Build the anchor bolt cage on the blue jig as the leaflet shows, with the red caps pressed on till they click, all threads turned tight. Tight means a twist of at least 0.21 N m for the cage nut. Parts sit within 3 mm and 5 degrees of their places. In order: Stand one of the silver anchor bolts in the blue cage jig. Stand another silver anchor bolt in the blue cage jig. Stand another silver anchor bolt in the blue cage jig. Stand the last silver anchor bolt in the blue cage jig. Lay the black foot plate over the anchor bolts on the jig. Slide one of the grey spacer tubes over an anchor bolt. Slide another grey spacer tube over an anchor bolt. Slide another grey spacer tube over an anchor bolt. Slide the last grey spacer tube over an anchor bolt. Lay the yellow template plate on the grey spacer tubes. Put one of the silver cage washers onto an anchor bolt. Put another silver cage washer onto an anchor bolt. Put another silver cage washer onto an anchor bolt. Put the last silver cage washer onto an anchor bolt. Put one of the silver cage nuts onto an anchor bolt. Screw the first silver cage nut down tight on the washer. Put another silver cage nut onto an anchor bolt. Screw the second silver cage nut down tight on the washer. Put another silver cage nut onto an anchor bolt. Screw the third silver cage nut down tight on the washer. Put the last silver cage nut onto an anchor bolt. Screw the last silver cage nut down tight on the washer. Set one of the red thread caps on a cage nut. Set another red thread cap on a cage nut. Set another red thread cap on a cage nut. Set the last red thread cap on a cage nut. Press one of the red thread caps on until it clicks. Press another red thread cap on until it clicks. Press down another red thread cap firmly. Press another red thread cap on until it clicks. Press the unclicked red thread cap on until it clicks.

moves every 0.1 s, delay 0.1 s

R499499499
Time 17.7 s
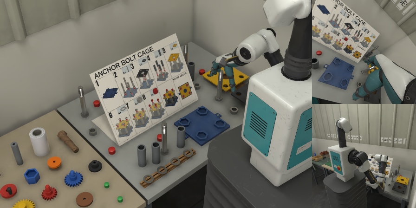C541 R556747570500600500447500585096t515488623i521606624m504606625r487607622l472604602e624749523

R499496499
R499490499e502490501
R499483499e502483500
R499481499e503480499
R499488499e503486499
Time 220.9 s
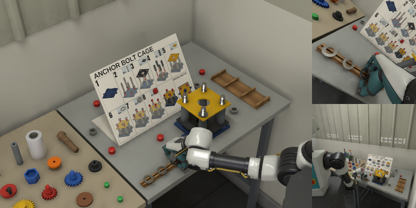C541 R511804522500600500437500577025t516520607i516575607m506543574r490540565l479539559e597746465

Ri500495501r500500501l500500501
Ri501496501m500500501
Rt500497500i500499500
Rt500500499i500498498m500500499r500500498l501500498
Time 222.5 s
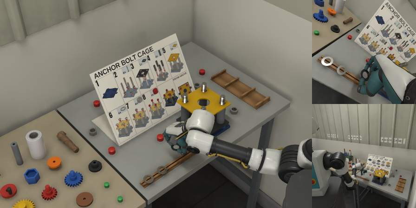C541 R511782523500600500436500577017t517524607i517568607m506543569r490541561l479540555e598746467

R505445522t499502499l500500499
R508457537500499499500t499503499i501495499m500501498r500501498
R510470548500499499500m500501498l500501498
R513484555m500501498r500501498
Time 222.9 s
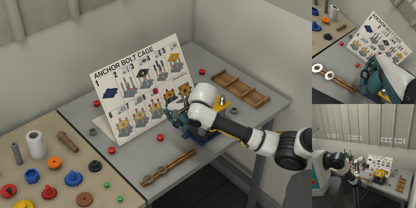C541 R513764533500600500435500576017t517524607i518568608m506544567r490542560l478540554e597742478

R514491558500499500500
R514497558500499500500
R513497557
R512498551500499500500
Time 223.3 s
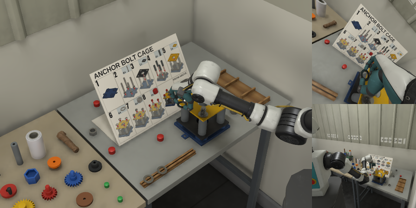C541 R518761555501600500434501575017t517524607i518567608m506545566r490542558l478541553e601733495

R510500545t500502499i500496499
R508503533
R506505523501499501500i500497499m500499501r500500501l500499501
R503505510
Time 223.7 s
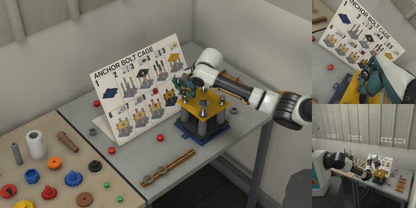C541 R521762572501600499433501574017t517524607i517567608m506545566r490542558l478541553e600726503

R502504503t500501499
Rm500500501r500499501l501500501
R501501498m500500502
R500500499r500499501
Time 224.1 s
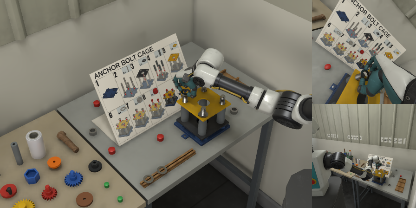C541 R522764574500600500433500574016t517524607i517568608m506544567r490541560l479540554e600725504

R500500499l500500501
hold
hold
R501498498
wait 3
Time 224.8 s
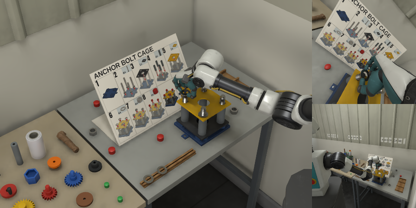C541 R522765574500600500433500574016t517524607i517568608m506544568r490541560l478540555e600725504

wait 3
R501497499
hold
hold
R501498498
hold
hold
R500498497501500499500
R499498496
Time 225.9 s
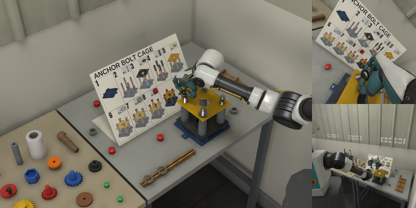C541 R522765574500600500433500574016t517524607i517568608m506544568r490541560l478540555e600725504

R498499496501500499500
hold
R500500498
R501501499
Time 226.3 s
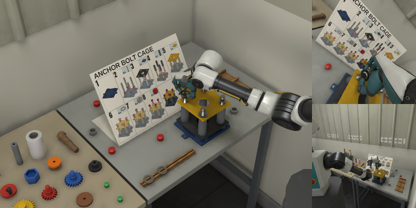C541 R521765573502600501433500574016t517524607i517568608m506544568r490541560l478540555e599726503

R501502499
R501502499
hold
hold
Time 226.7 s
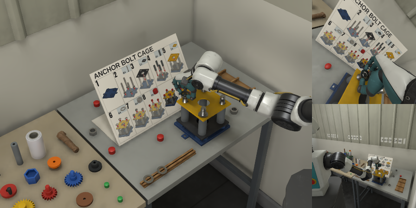C541 R521766573502600501433500574016t517524607i517568608m506544568r490541560l478540555e599726503

hold
R501503498501500502500t499501499m500500499l500500499
R501507498r499501500
R501510498500500502500
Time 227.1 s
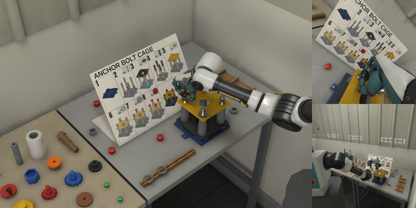C541 R521768573500600502433499574016t517524607i517568608m506544568r490541560l478540555e599726503

R500509498t499502499i501496498r500501499
R500506498m500500499
R500502499l501500499
Rm500500499r500500499
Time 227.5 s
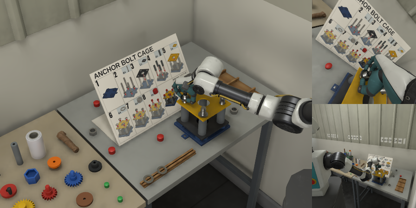C541 R521771573499600502433498574016t516524607i518567608m506544566r490542559l478540554e599727502

R501500498
Rt500503498
hold
hold
Rt500501499i500498499
